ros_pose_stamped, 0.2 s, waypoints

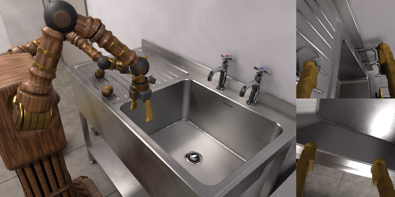R 414 -318 337, 2 1 -100, 5 -100 -1, 92. L 637 -14 369, 90 -37 -22, 17 -17 97, 100. Camera -10 -939 889, 50 68 -54, 80 -60 0
right_pose: {position: {x: 0.4139, y: -0.3184, z: 0.3373}, orientation: {x: -1.000, y: -0.026, z: -0.012, w: 0.006}}
right_gripper: {position: 0.0923}
left_pose: {position: {x: 0.6371, y: -0.0137, z: 0.3687}, orientation: {x: 0.670, y: 0.405, z: 0.368, w: 0.502}}
left_gripper: {position: 0.0999}

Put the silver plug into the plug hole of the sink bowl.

right_pose: {position: {x: 0.4379, y: -0.2896, z: 0.3413}, orientation: {x: -0.997, y: -0.065, z: -0.038, w: 0.020}}
right_gripper: {position: 0.0893}
left_pose: {position: {x: 0.6244, y: 0.0020, z: 0.3857}, orientation: {x: 0.733, y: 0.336, z: 0.364, w: 0.466}}
